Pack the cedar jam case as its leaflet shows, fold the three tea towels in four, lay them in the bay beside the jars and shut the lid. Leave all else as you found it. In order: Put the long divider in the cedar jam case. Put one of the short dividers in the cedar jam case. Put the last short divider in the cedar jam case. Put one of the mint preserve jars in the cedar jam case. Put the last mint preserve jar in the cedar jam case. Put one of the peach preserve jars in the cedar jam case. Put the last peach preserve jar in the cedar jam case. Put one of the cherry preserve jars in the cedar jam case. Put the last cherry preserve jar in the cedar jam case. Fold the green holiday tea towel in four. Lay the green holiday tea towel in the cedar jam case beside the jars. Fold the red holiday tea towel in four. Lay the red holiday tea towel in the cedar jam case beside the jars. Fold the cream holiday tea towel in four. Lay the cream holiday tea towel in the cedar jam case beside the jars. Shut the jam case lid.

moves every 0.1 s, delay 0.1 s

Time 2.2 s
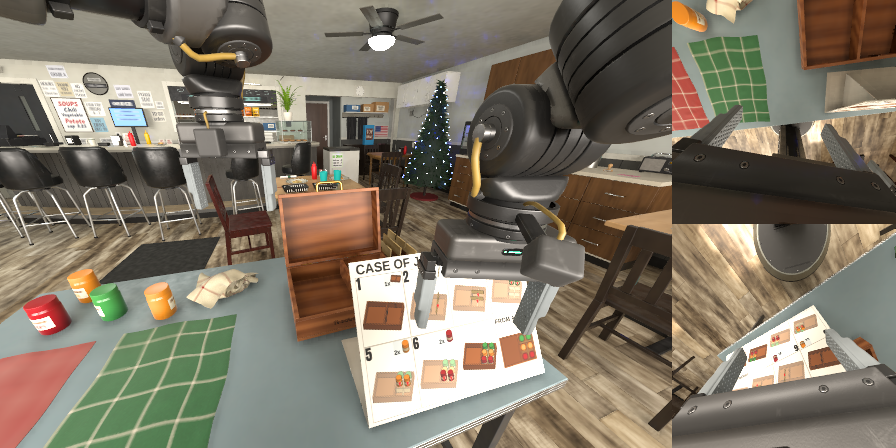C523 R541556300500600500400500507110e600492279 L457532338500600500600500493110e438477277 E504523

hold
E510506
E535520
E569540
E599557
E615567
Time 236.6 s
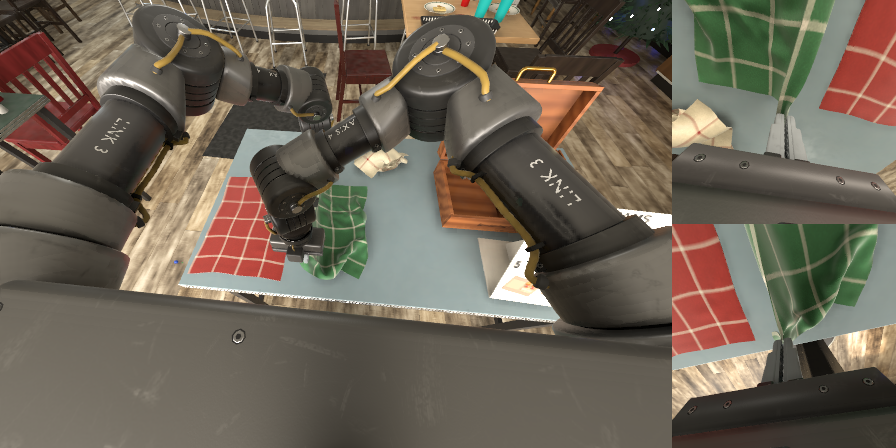C560 R479637301499600496600500491002e530537319 L486641382501598519400499509002e443541337 E506560

hold
hold
R499498499 L499499500
R498495499500500502500 L498499501
R495492498500500504500 L497499501500500501500
R493489498500500506500 L495498501500500502500
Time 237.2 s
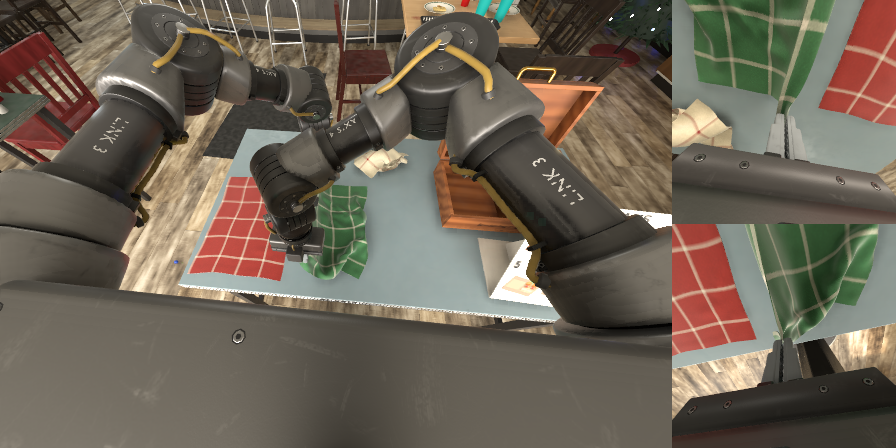C560 R478635300497600496600503491002e531537319 L485641383501598519400499509002e443541337 E506560

R491486497501500508500 L493497501500500503500
R489484497501500509500 L491497502499500503500
R488484497501500510500 L490497502499500503500
R488487497500500509500 L489496502499500503500e498501500
R488493497500500510500 L489496502500500503500e496501500
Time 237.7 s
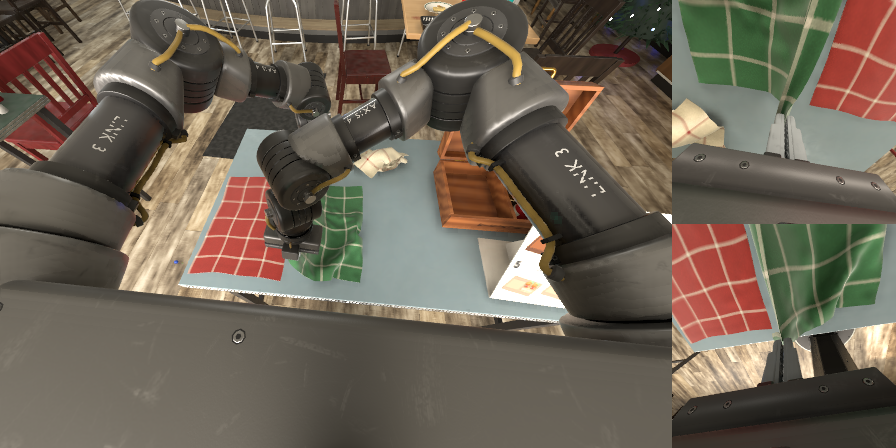C560 R472628300482598498598518491002e537534321 L481639383496599517401494509002e443539337 E506560

R487499498500500509500 L489497503500499503500
R488503499501500509500 L491497503500499503500
R489507499500500507500 L493498503500500503500
R492507498500500505500 L496498502
R494505498500500504500 L497499502
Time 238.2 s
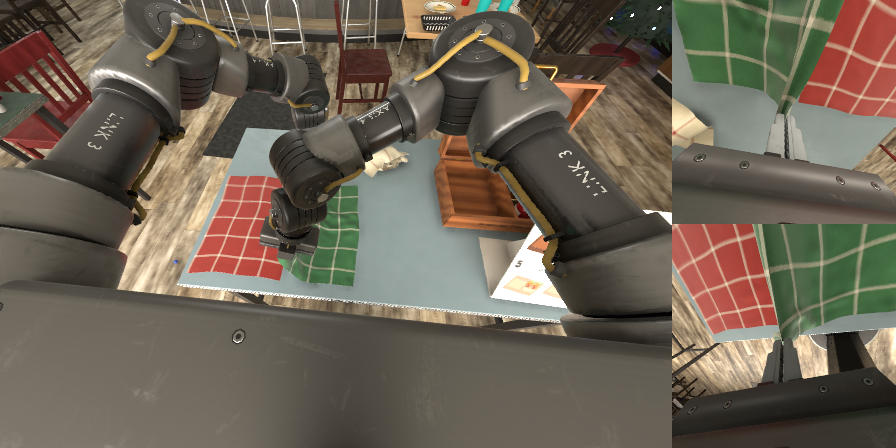C560 R467628300469595499595531491002e540538322 L476637383491598515401490509002e442538337 E506560

hold
hold
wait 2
R501501498 L501500501
R502503499499499499500 L502501501
R505504499 L503503500
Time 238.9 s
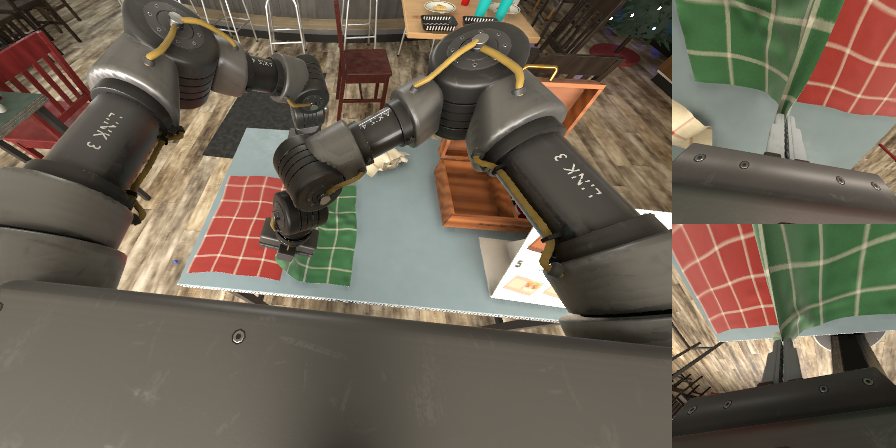C560 R467630300468595499594532491002e541540323 L477637383491598516401490509002e443538337 E506560

R508506499499500498500 L504505500
R510507500 L506506499
R511509500500500498500 L507506499501500500500
R513510500500499497500 L509507498
R514510500500499497500 L510508498501500500500
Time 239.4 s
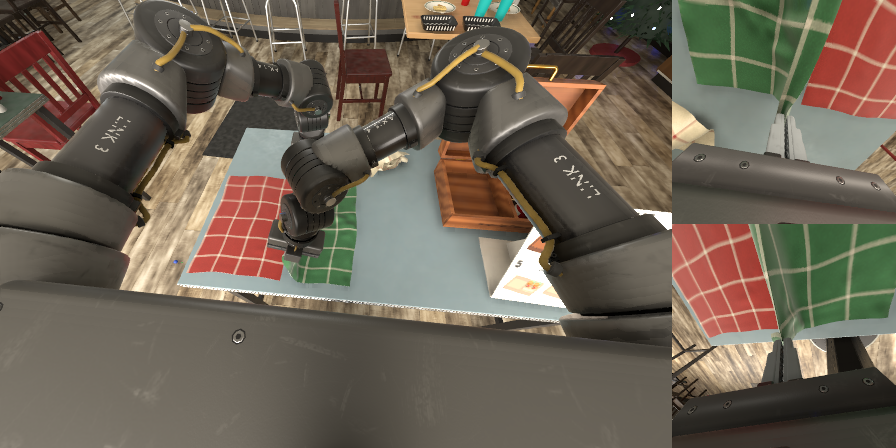C560 R471633300471596499595529491002e543541323 L479640383491598516401490509002e445540337 E506560

R517511500500500497500 L512508498
R519512499500500497500 L514508498501500500500
R521512499500500496500 L516509498501500500500
R523513498500500496500 L517510498
R523513497500500496500 L518510498501500500500
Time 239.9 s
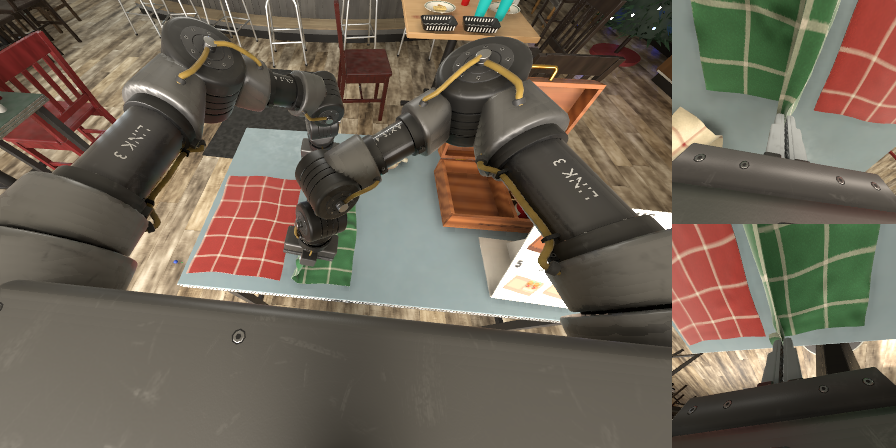C560 R481639300476597500597523491002e547544324 L486644382491598517401490508002e452545336 E506560

R522513497500500496500 L517510498
R521513498500500496500 L517510498501500500500
R521514498500500497500 L516510498
R520515498500500496500e506507502 L516511498501500499500
R519516498500500496500e503506500 L515512498501501499500
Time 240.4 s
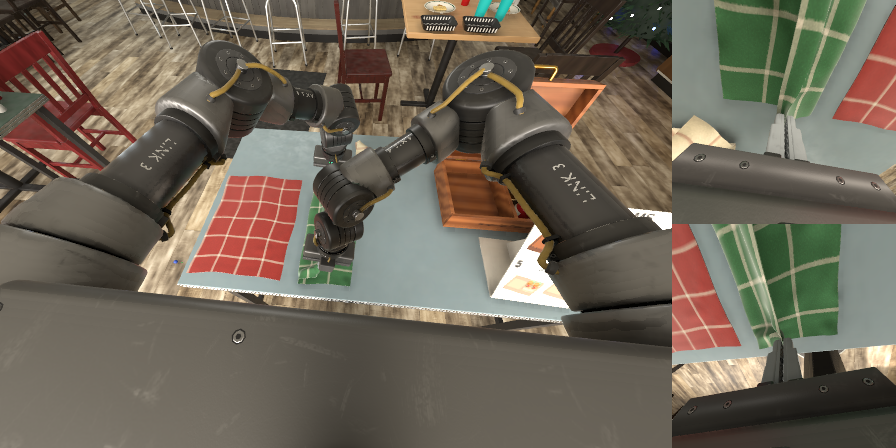C560 R492646299482598500598517491002e551548325 L495649381492598518401490508002e460550334 E506560

R517517498501500496500 L514513499e511517495
R516517498501500496500 L512513499501500499500
R514515498500500496500 L511512498
R513513498500500497500 L510510499
R509509499 L508507499
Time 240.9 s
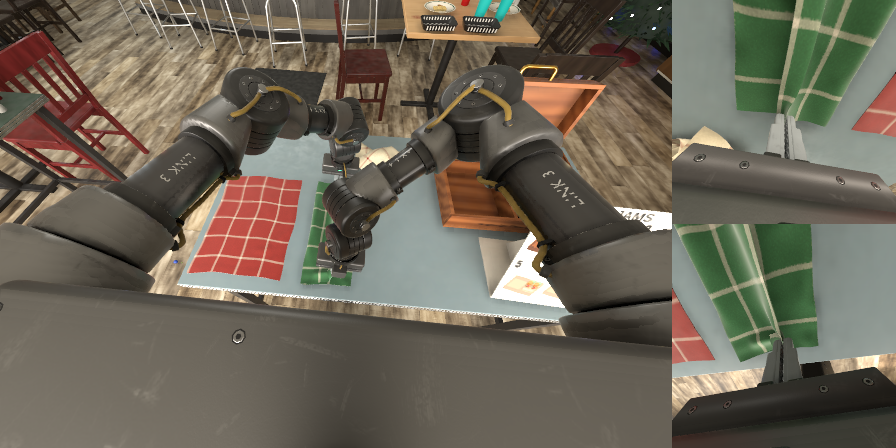C560 R500655298489599500599511491002e552553325 L502656380493598520401491508002e465558332 E506560

R506506499501500499500 L505505499
R503503500 L502502500
R501501499500500499500
hold
hold
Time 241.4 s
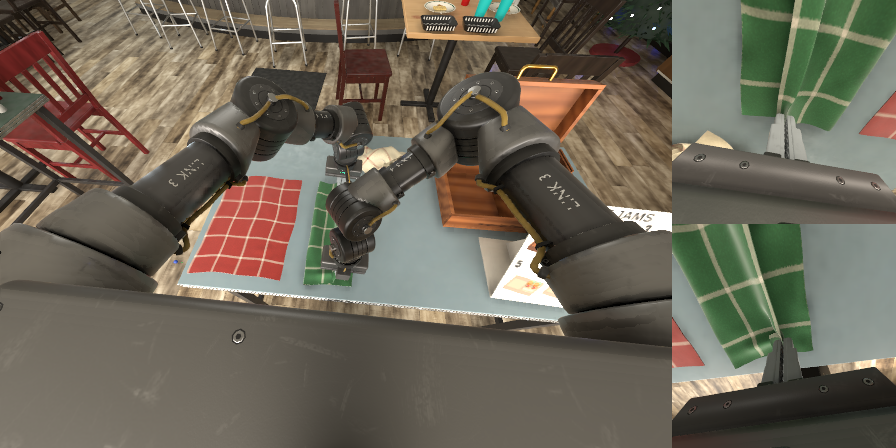C560 R502656298490600501599510491002e552554325 L503657380493598520401491508002e467559331 E506560

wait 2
R501501500 L502500500500500499500
R503502500500500501500 L504501500
R506504499500500502500 L507503499500500499500
R509506498500500503500 L510504498500501499500
R510507498500500504500 L510505499500501498500e504510498
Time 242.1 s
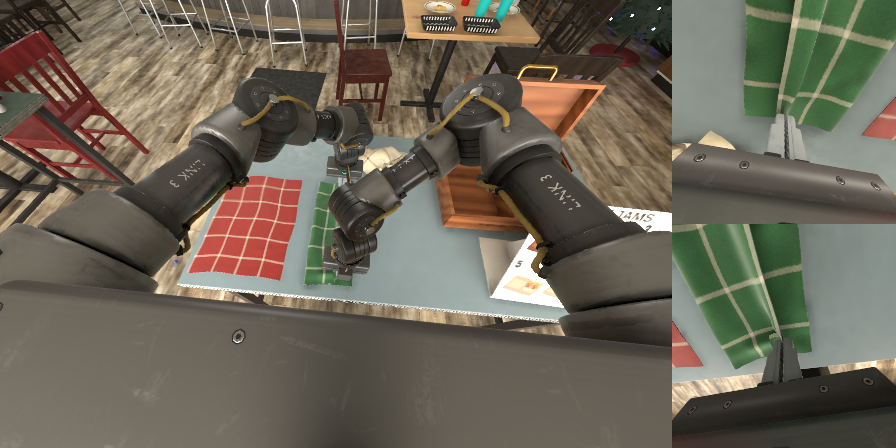C560 R504657298488599501599512491002e556556325 L505658380495598520401493509002e469560330 E506560

R509507499501500504500 L508506499500500497500e499511499
R506507500501500503500 L505507500500500497500
R503507500500500502500 L502506500
R501506500500500502500 L501505500500500498500
R501504500500500501504 L501503500
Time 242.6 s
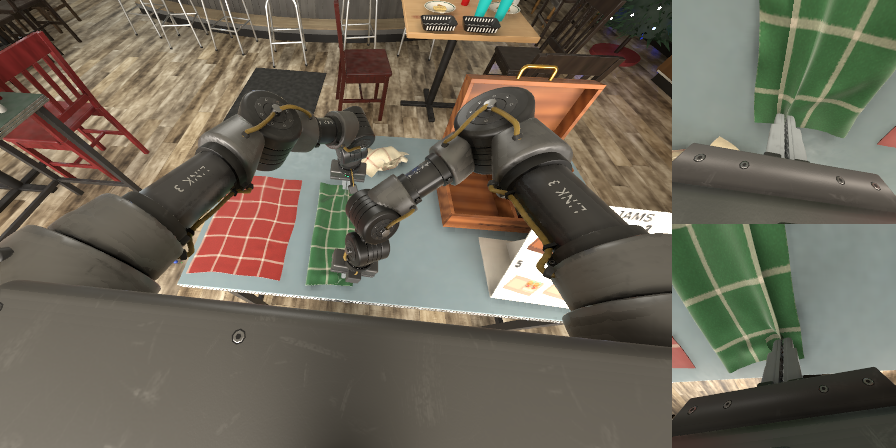C560 R506661297483599501598517491002e563560325 L508661380498598519400496509002e468564330 E506560

hold
R501501500500500500507 L501500500500500500510
R502500499 L502500500500500500507
R503499499500500500507 L504501499500500500512
R504499500 L504500499
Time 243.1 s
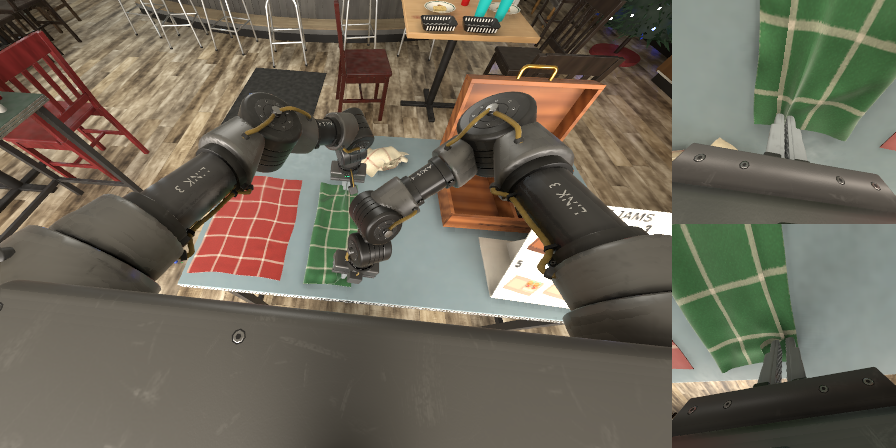C560 R507661297482598502598518491014e564561325 L508661380499598519400497509009e469565330 E506560

R504500500500500500507 L504500499500500500513
R504500500 L504500500
R504500499500500500505 L505501500500500500505
R504499499 L505500499
R505499499 L505500499
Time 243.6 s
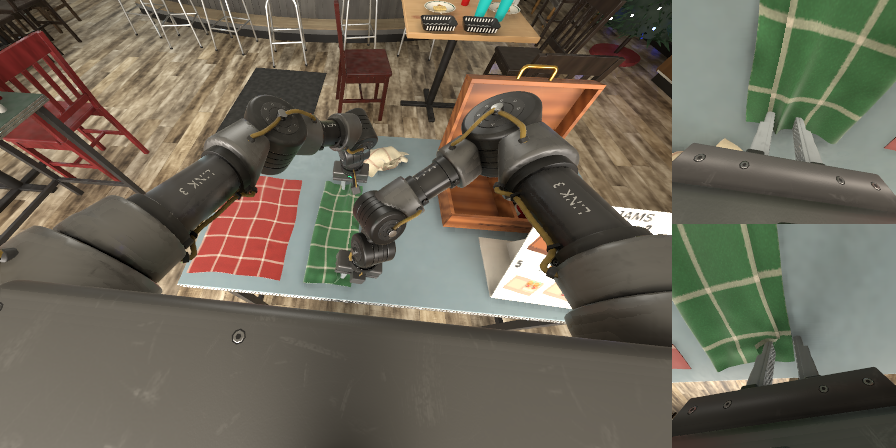C560 R509661297482598502598518491027e566561325 L511661380499598519400497509027e472565328 E506560

R506499500 L504500499
R507499499 L505499499
R507499499 L506498499
R508499499500500500503 L506498499500500500503
R508498499 L505498499
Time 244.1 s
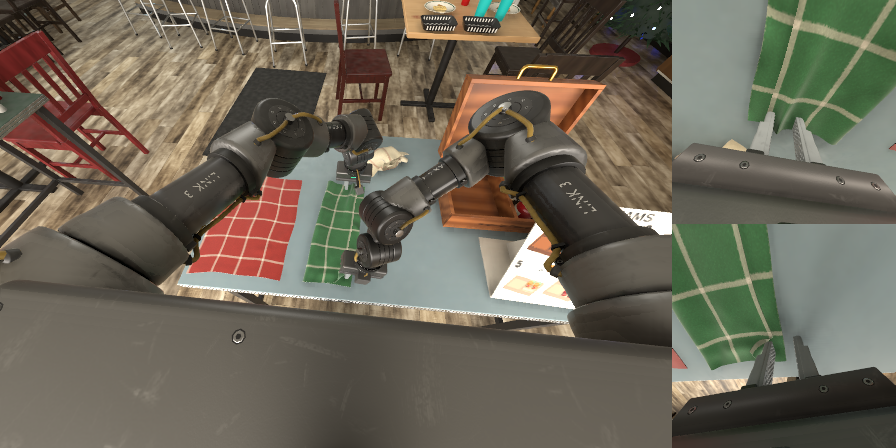C560 R512661297482598502598518491027e570560325 L513661379499598519400498509027e475565327 E506560

R507496500500500500503 L505496499
R506493501500500499500 L504493498
R506490501500500497500 L502489496500500499503
R505487501500500496500 L501487495
R503485501499500496500e492480503 L500485495
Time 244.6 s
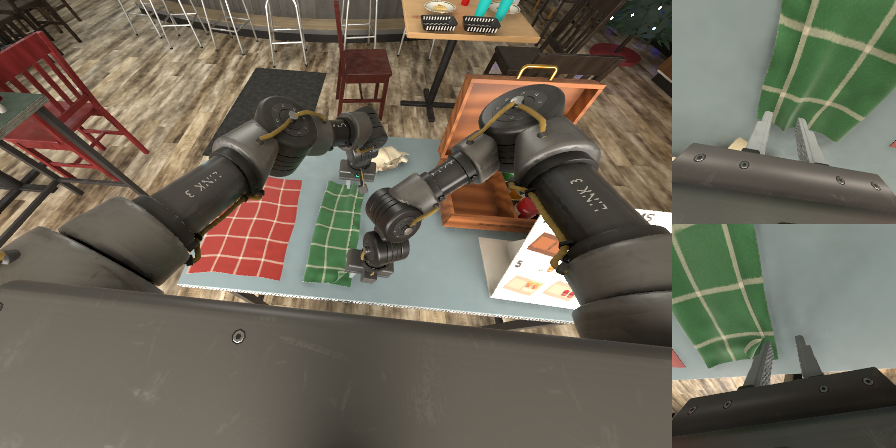C560 R516657297484599502598516491032e570556326 L515657378500598519400498509033e473562328 E506560

R503485502499500497500e493478502 L500485495500501499500
R504487501499500497503e494481502 L501486495
R503490501e496487500 L501489496
R502493501500500498500e497493501 L501494497499500499503
hold
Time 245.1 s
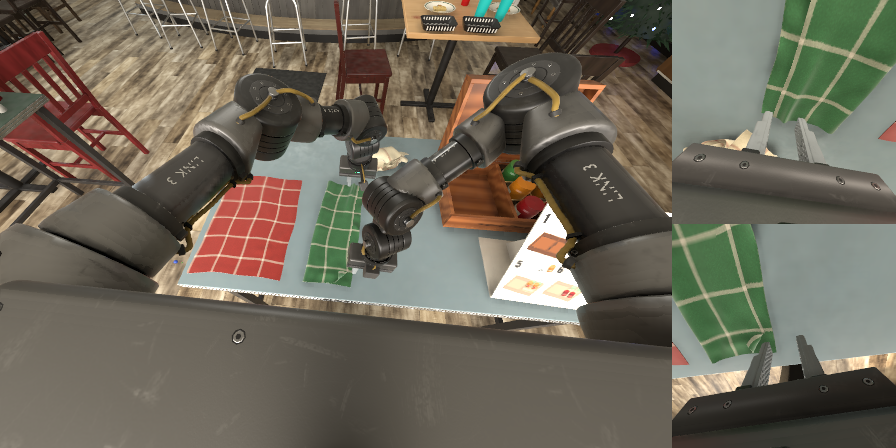C560 R517650298489599501599511491035e567547326 L516650376501598520400499510033e469556331 E506560

L499498500
hold
hold
hold
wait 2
R500500501500502500500 L499500498500498500500
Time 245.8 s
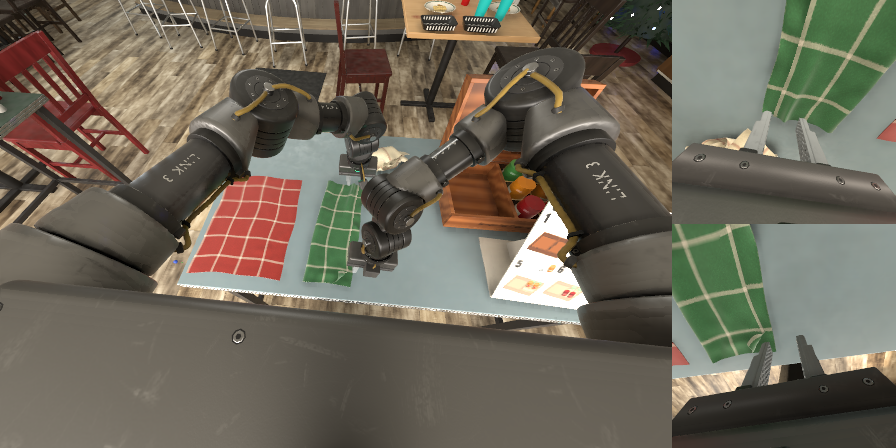C560 R518650298490600501599510491035e567547326 L515650376502598519400500509036e468556331 E506560

R500499503500504500500 L496500496500496500500
R501499506499508500500 L492499494499492499500
R502499509499512500503 L488499491498488497500
R502499511499515500500 L485499488497485497500
R503498512498517501500 L483499486497484497500
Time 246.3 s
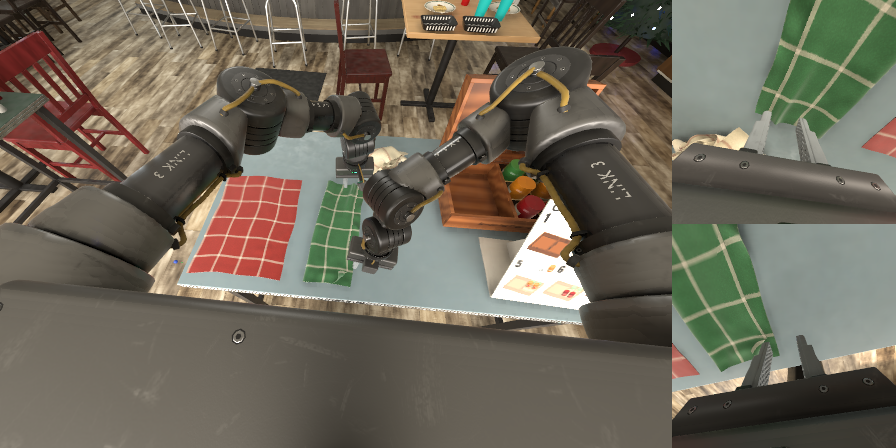C560 R518650302490600501596510472038e570547326 L510650371502599516401503490036e461556333 E506560

R503498513498518501500 L483498485497483497500
R503499513498518500500 L482498486497482496503
R503499513498518500500 L482498486497482497500
R502498513498518500500 L482499486497482497500
R502498513498518500500 L482499485497482497500
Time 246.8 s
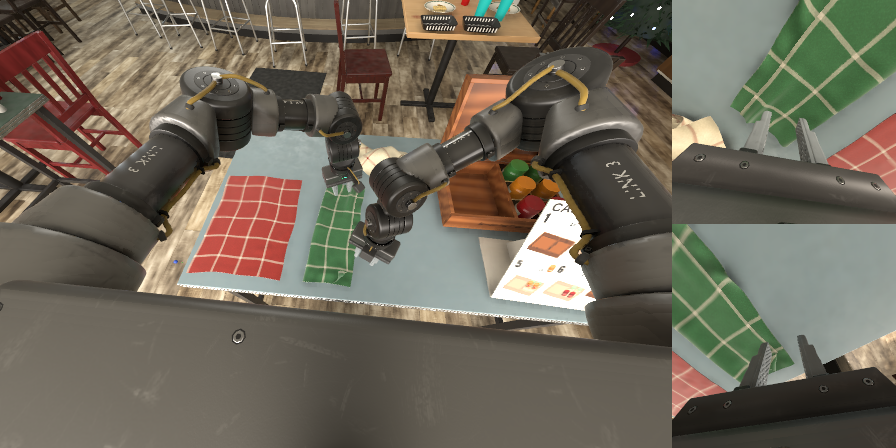C560 R520649308490599501583509446038e575547325 L502649365503599513408508463036e448558336 E506560

R503499513498518500503 L482499485496482497504
R503499513499518501500e506496499 L482498485496483498500
R503498513499518501500e506496499 L483498486497483498500e479500501
R503498513498518500500 L483498486497482498500e480496501
R503499513498518500500 L483499486496482498500e482494501
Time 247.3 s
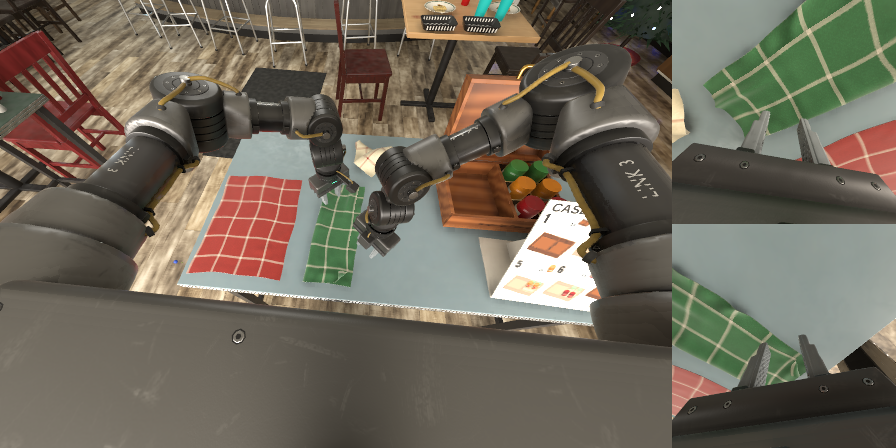C560 R521648315489599501562507422041e579546325 L493648357504600509424509435040e436559337 E506560

R502499513498518500500 L483499485496482499500e482497500
R501499513498518501500 L483500485496482499503e480501499
R499501514498518501500 L487501484497483498500e483504499
R496502515498518500500 L490503485497483498500e487502499
R493504516498518500500 L494504484496482499500e494498500
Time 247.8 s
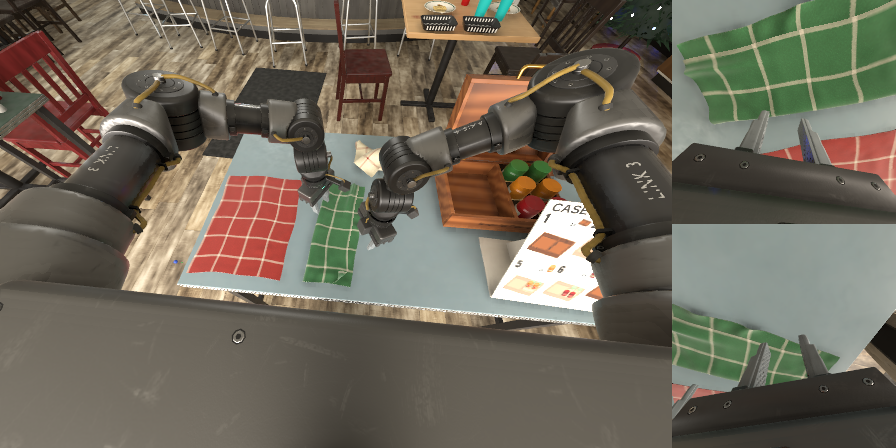C560 R521649322489599501534504406041e580547325 L486649349505600505449507415043e427559336 E506560

R491505517498518500500 L496506484496482499500e495502499
R491506517498518500500 L497507484497482499500e496506499
R490505518498518500500 L498508484497483499500e494510498
R490506517499517500500 L498510486497485499500
R491506516499517500500 L499511488497488499500
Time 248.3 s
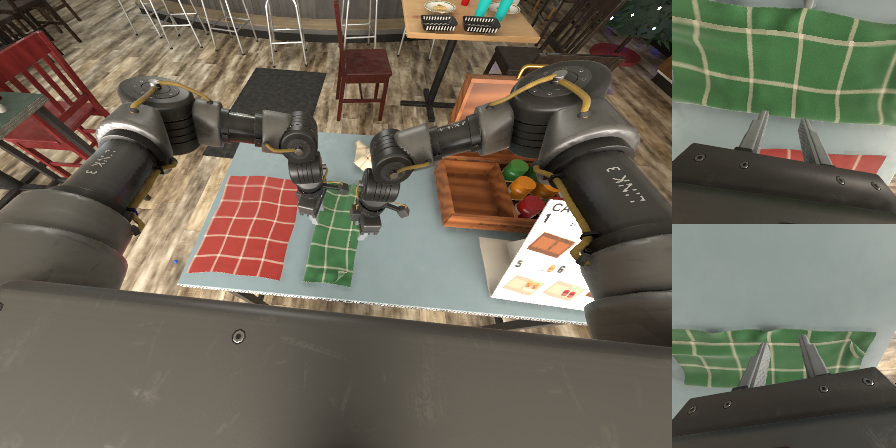C560 R516651331489599501502501400041e576551325 L484653342506600501477502403043e424562336 E506560

R492510513499514500500 L499513492498492500500
R492513510499510500500 L499514496499496500500
R494515506499506501500 L500512498500498500500
R495515503500503501500 L500508499
R497512501
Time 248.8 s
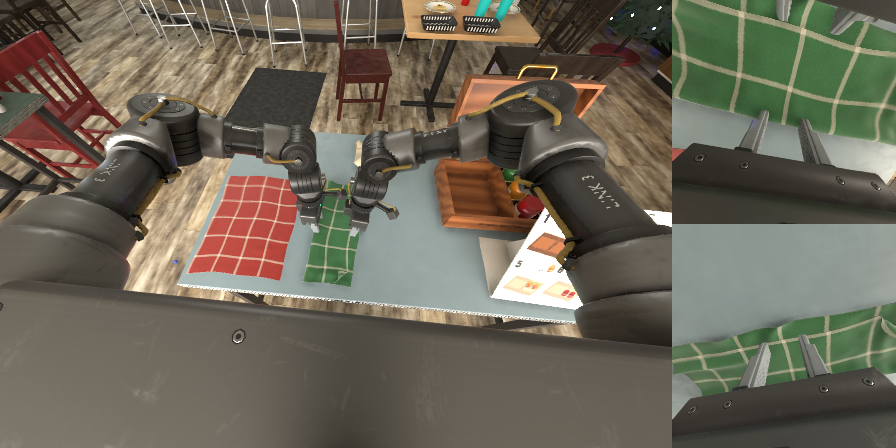C560 R512658335489599501486499401041e572558325 L484659339507600500485501401043e424567335 E506560

R498508500 L500501500
L500500500500500500497
R500501500 L500500500500500500496
L500500500500500500508
L500499500500500500503
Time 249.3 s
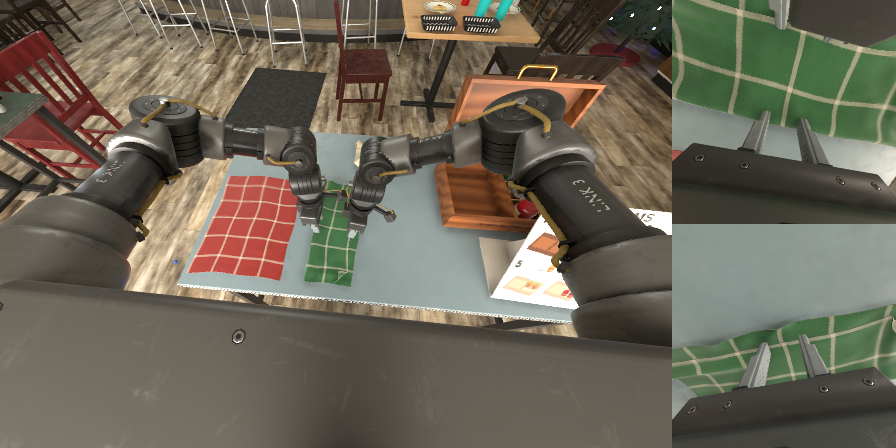C560 R512660336489599501486499401041e571559325 L484659339507600500485501401040e424567335 E506560

hold
hold
L500500500
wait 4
R500501500 L500501500
L500503500
R500502500 L500504500
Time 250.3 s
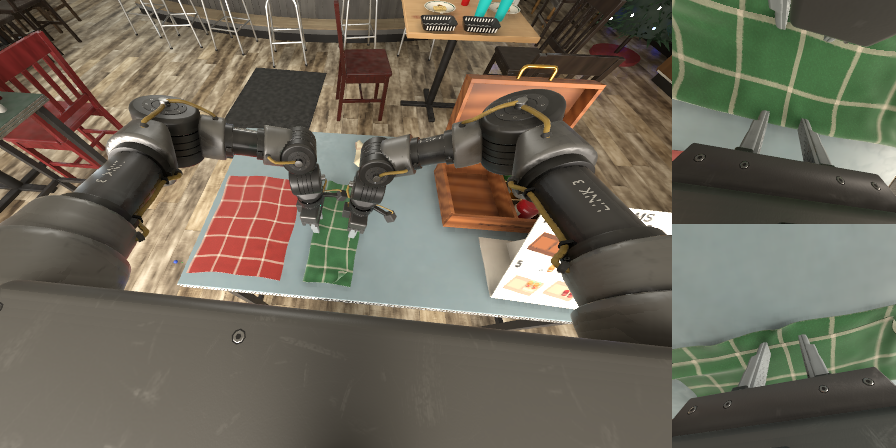C560 R512660336489599501486499401041e571559325 L484660339507600499485500401042e424567335 E506560

R500502500 L499504500
R500502499 L499504500
R499502499
L500502499
hold
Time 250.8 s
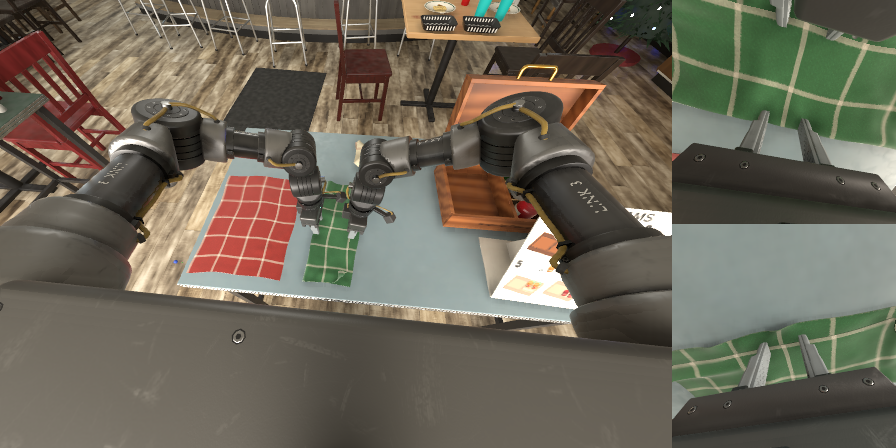C560 R512661335489599501486499401041e571560325 L484661339507600500485501401042e424569334 E506560

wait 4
L501499500
hold
hold
hold
R500501500 L500501500
R500502500 L500502500
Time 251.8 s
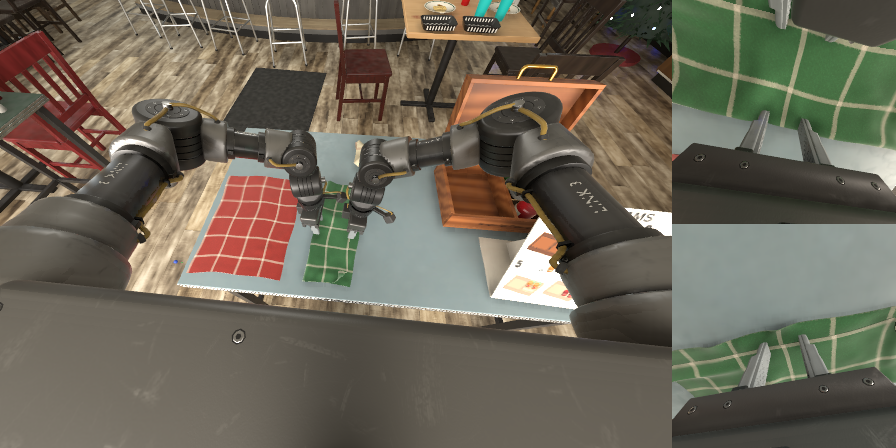C560 R512661335489599501486499401041e571560325 L484661339507600500485501401042e424569334 E506560

R500503500 L500503500
R500503500 L500503500
R500504500 L500503500
L501504500
R500503500
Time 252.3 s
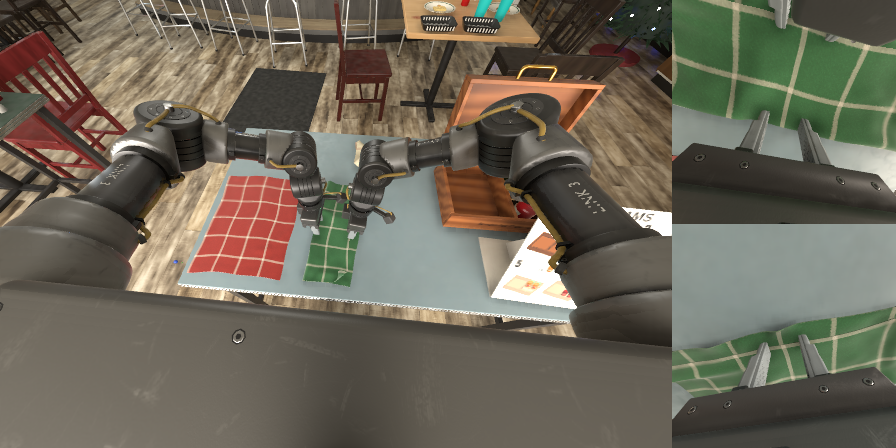C560 R512662336489599502486500401041e571561325 L484662340507600500485501401042e424569335 E506560

hold
R500503500499500500494 L500503500500500500493
hold
R500504500
hold
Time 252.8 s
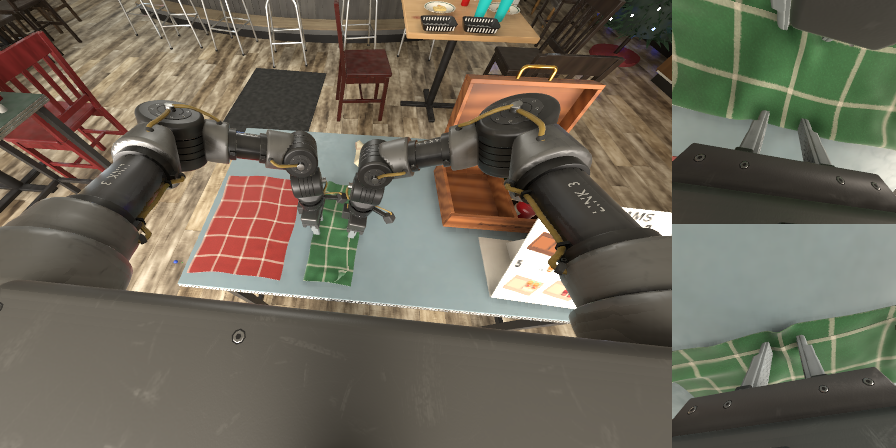C560 R512662336489599501486500401035e570561325 L484662340506600499485500401035e425569335 E506560

R500503500
hold
R500503500500500500495 L500504500500500500496
hold
L500503501
R500504499499500500500
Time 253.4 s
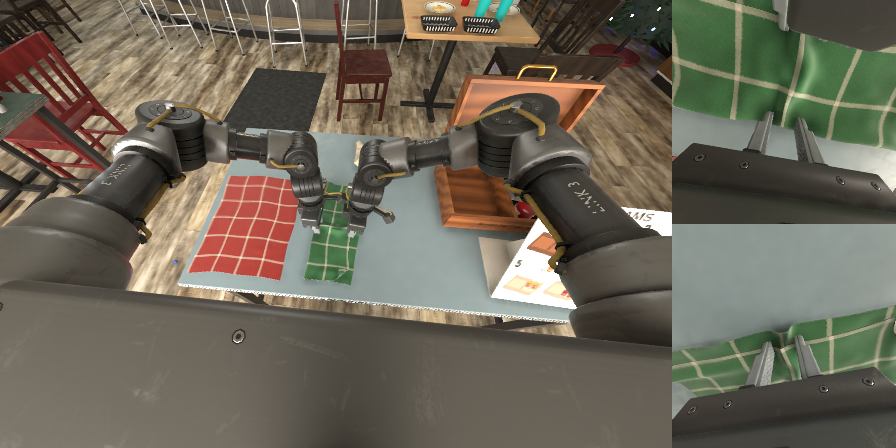C560 R512662336489599502486500401030e570561325 L484662340506600499485500401031e425569335 E506560

R500504499499500500495 L500503501500500500493
hold
R500503500
hold
R500503500500500500495 L499504501501500500496
R500504500 L499503501
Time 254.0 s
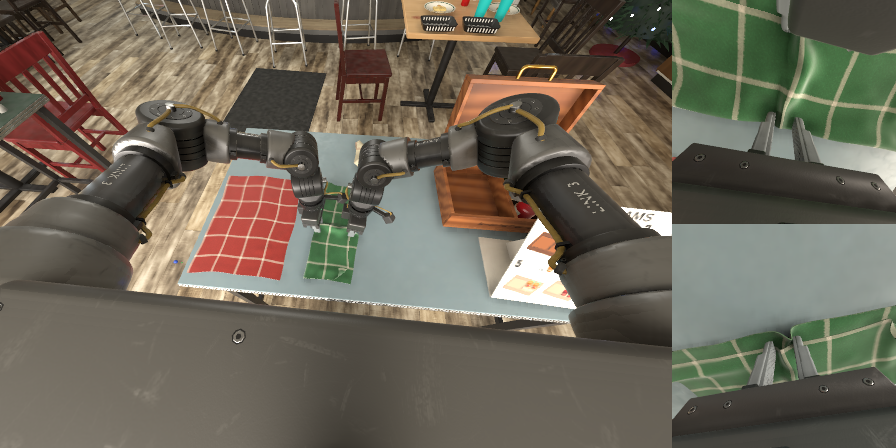C560 R511662336489599502486500401021e570561325 L484662340506600500485501401021e425569335 E506560

hold
R500503500499500500500
R500503500499500500494 L499504501500499500494
hold
R501504500 L499503500500500500500
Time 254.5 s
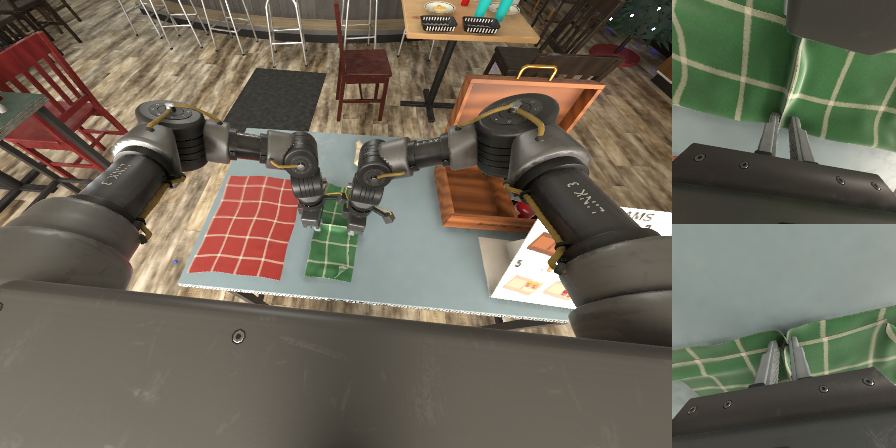C560 R511662336489599501486500401015e570561325 L484662340506600500485501401015e425569335 E506560

hold
R500504500500500500495 L499504501500500500495
hold
R501503500
hold
R500504500499500500494 L499503501500500500494
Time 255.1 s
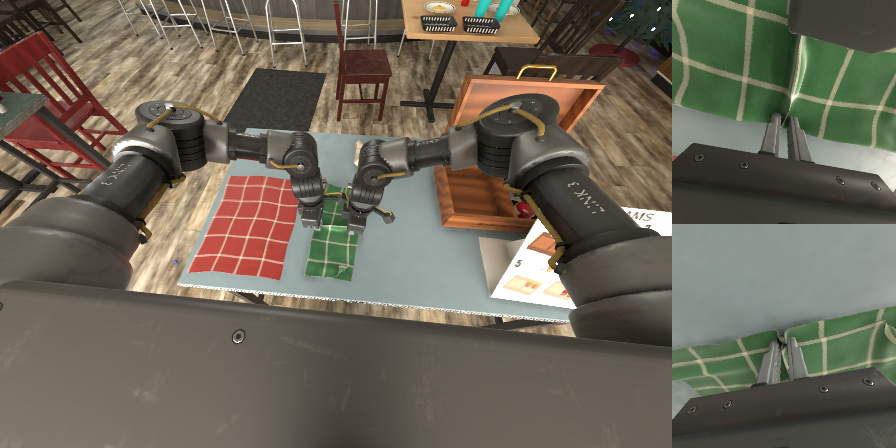C560 R511662336489599502486500401011e570561325 L484662340506600500485500401011e425569335 E506560

R500504500499500500494 L499503501500500500494
hold
R501503500 L499504500
hold
R500504500500500500490 L499504500500500500490
L499503500
hold
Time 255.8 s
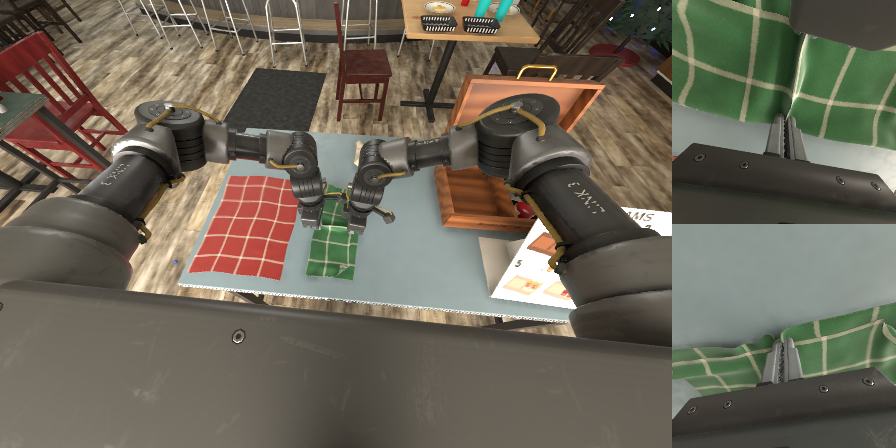C560 R511662336489599501486500401003e570561325 L484662340507600500485501401003e424569335 E506560

R500503501 L500504500
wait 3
R500504500 L499503500
hold
hold
R500501500 L499501500
R501498500 L499498500
R500492501 L500492500
R500486500 L500486500
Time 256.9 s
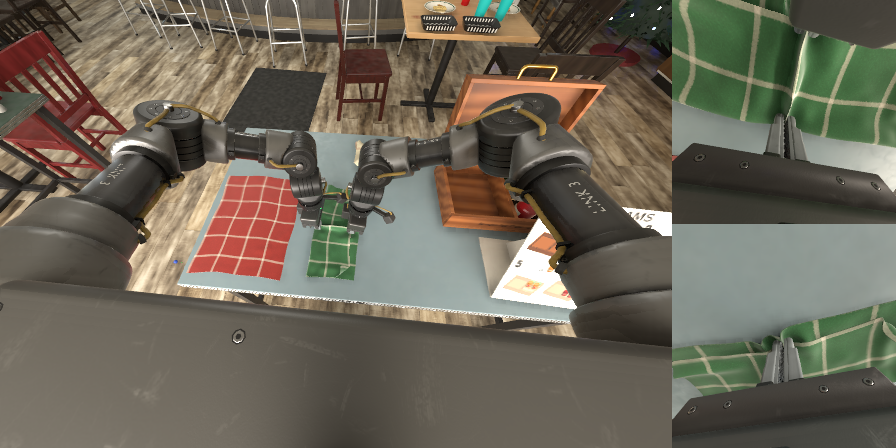C560 R511660335489599501486499401003e571560325 L484660339507600500485501401003e424568334 E506560

R500481499 L500482500
R500479499 L500480500
R500478500 L500478500e500478504
R500478500 L500478500e501474504
R500476500 L500476500e500475503
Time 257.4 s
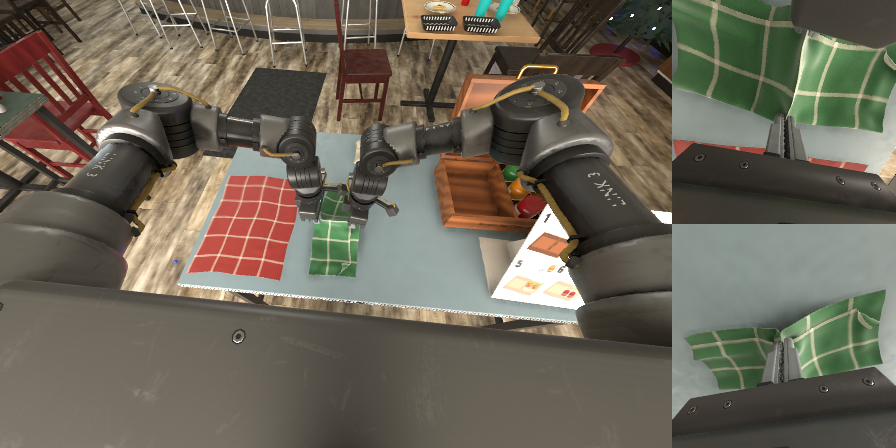C560 R511650335489599501486499401003e573553326 L484650339507600500485501401003e424559336 E506560

R500474500 L500474500e499478502
R500472500 L500472500e500474502
R500471500 L500471500e501467502
R500470500 L500470500e500469500
R500469500 L500470500e500467499
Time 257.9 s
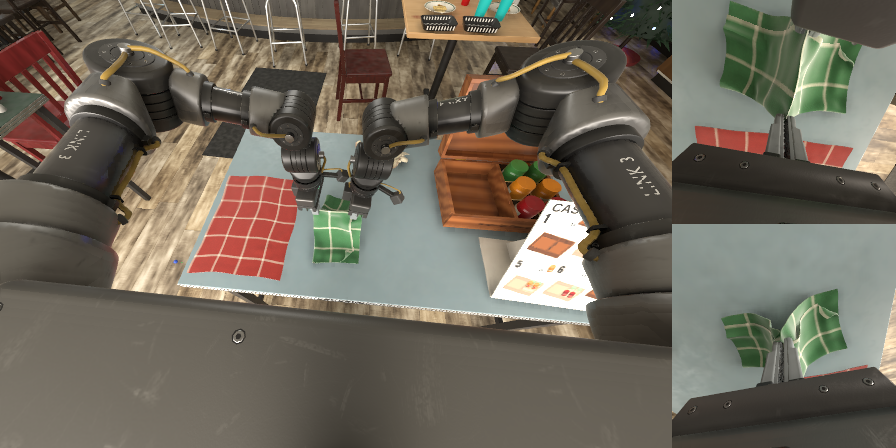C560 R511636336489599501486500401003e574542325 L484636339507600500485501401003e423545336 E506560

R500470499 L500470500e500468498
R500469500 L500468500e500468497
R500471499 L500470499e500474496
R500469501 L500470500e498477496
R500469500 L500470501e496479496
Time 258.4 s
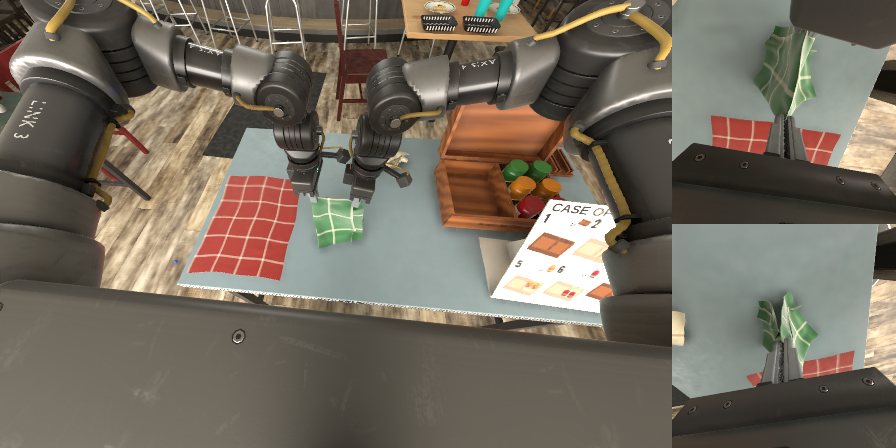C560 R512620336489599501486500401003e576531324 L484620339507600500485501401003e423531335 E506560

R500470500 L500469500e498473494
R500470500 L500469500e500468492
R500470500 L500470500e500470491
R500469500 L501470500
R500471500 L500470500
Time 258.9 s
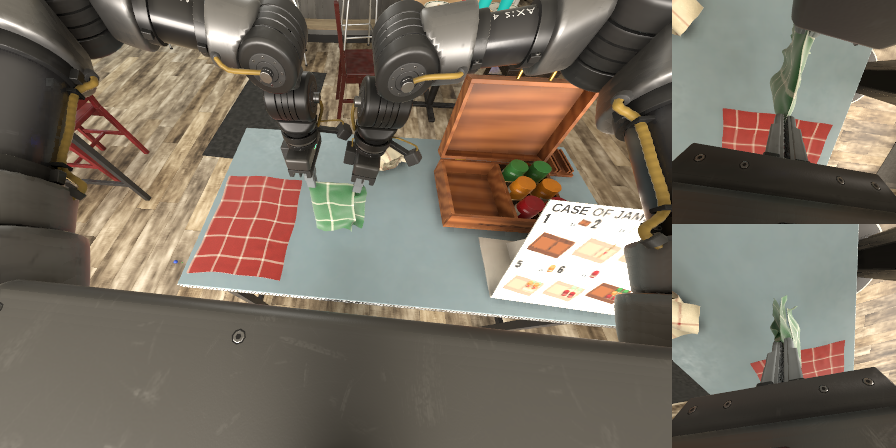C560 R512604336489599501486500401003e577520321 L484605340507600500485501401003e422517331 E506560

R500473500e501478493 L500473500
R500478500e499477492 L500478500
R500483500e499479492 L500484500
R500489500e498485494 L500489500
Re499492497
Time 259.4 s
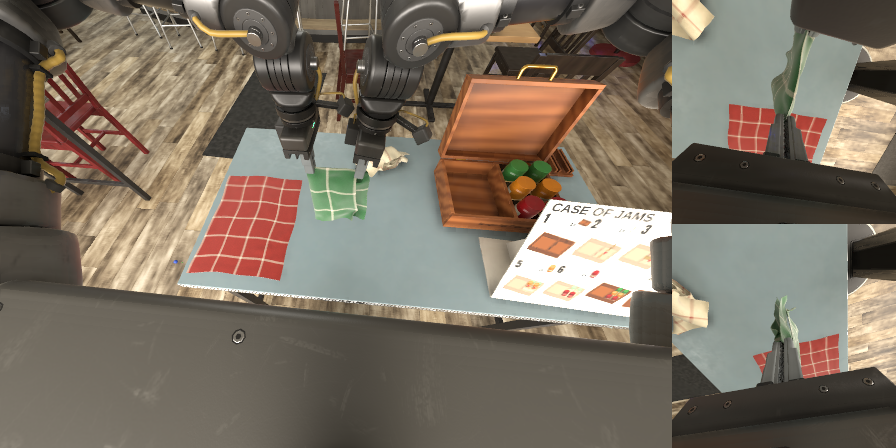C560 R512594336489599501486499401003e577510318 L484594340507600500485501401003e421510329 E506560

hold
hold
R500500500
hold
hold
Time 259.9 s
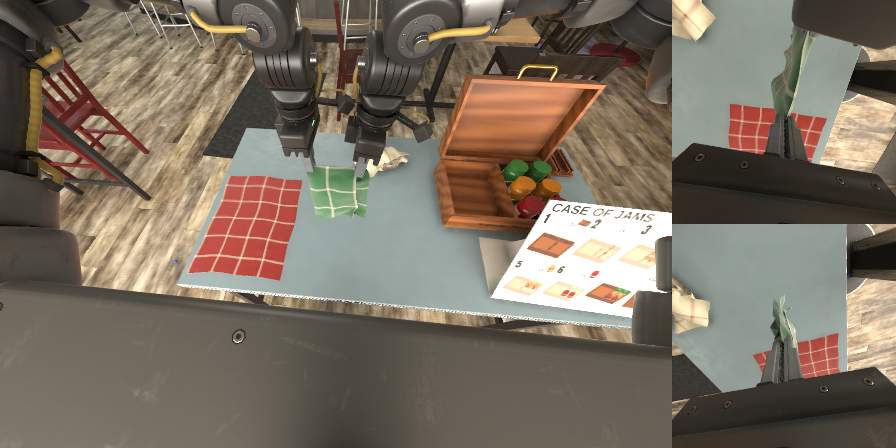C560 R512594336489599501486499401003e577510317 L484594340507600500485501401003e421510328 E506560

hold
hold
hold
hold
hold
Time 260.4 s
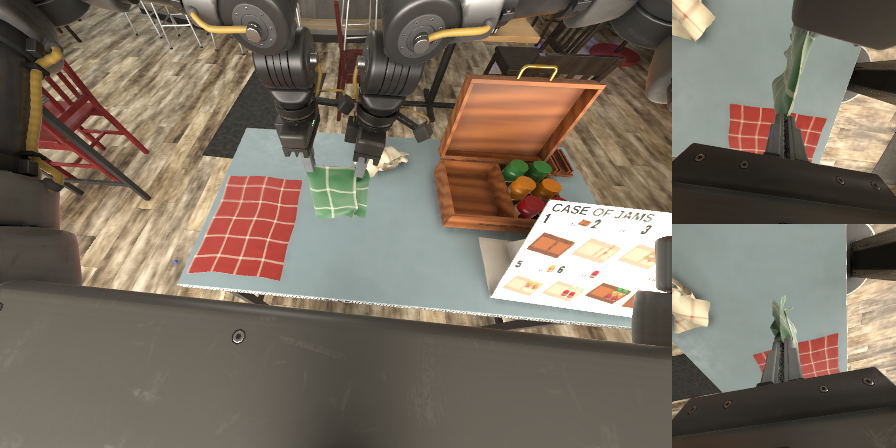C560 R512594336489599501486499401003e576510317 L484594340507600500485501401003e421510328 E506560

hold
hold
hold
hold
hold
